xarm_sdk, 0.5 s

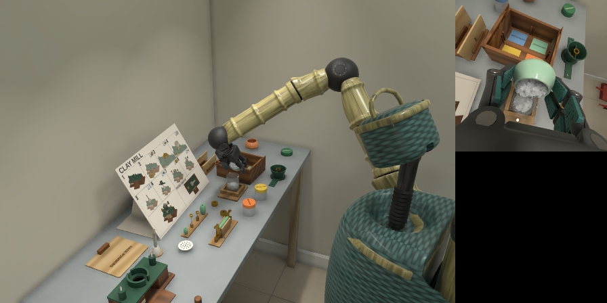R 774 -251 119, 15 -58 -80, -97 -25 -1, 66. Camera -163 896 956, 58 -67 -46, -77 -64 -2
arm.set_servo_cartesian([774.4, -250.5, 118.8, -179.4, -36.6, -76.1])
arm.set_gripper_position(504)

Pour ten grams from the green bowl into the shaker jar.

arm.set_servo_cartesian([774.7, -250.8, 118.4, -179.3, -34.7, -76.1])
arm.set_gripper_position(383)
